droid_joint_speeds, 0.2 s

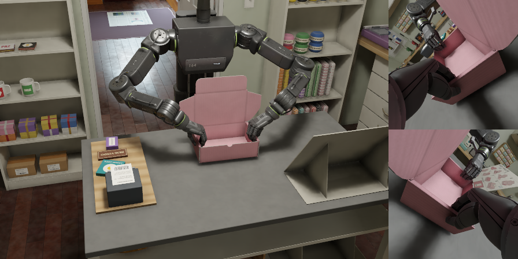R joints 55 42 -58 89 98 -67 -53, 523 -124 73, 1 11 -99, 7 99 11, 5, tips 13 30 104, 17 47 105, 3 48 105, -10 49 103, -24 51 92. L joints 66 45 -75 89 107 -58 -55, 524 116 74, 1 -10 -99, -6 99 -10, 5, tips 12 -30 104, 18 -47 105, 3 -48 105, -11 -50 102, -23 -52 92. Torso joints 752. Base. Camera 1859 -434 975, -83 18 -52, 21 98 1

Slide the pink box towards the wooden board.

[0.00, 0.00, 0.00, 0.00, 0.00, 0.00, 0.00, 1.00, 0.000, 0.000, 0.000, 0.000, 0.000, 0.000, 0.000, 0.000, 0.000, 0.000, 0.000, 0.000, 0.005, 0.002, 0.003, 0.00, 0.00, 0.00, 0.00, 0.00, 0.00, 0.00, 1.00, 0.000, 0.000, 0.000, 0.000, 0.000, 0.000, 0.000, 0.000, 0.000, 0.000, 0.000, 0.000, 0.000, 0.000, 0.000, 0.000, 0.009, -0.043, 0.02]
